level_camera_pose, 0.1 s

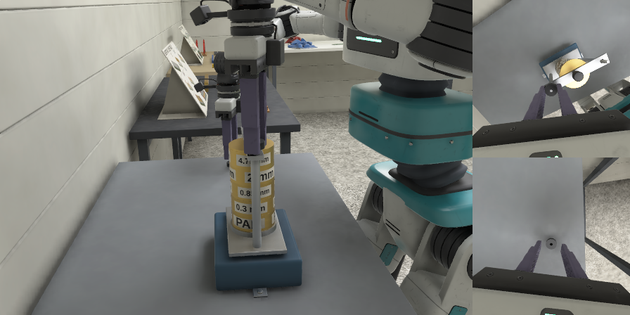R -31 423 1239, 0 100 0, 23 0 97, 52. L 23 214 672, 1 100 1, 30 -1 95, 30. Base. Camera 473, -1 34 94, 100 4 0
R492606560500600500523500597052 L506554418501600501530499595030 B500500500

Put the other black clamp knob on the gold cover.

L505554418500600500554500584000
